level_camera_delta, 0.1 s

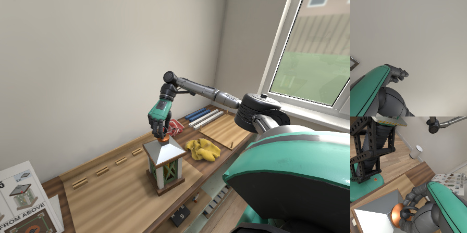R -48 351 470, -1 100 0, -46 -1 -89, 26, tips 15 26 124, 24 67 126, 7 67 125, -10 40 66, -21 39 59. L -532 11 38, 55 -2 84, 83 9 -55, 96, tips 15 12 123, 21 -106 124, 4 -106 125, -13 -107 122, -28 -104 102. Base. Head -44 30. Camera 655, 0 50 87, 100 -1 0

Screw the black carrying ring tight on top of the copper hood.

R500500500500500500494t500505500i500494500m500495500r500500500l500500500 L500500500500500500500 B500500500 E501500
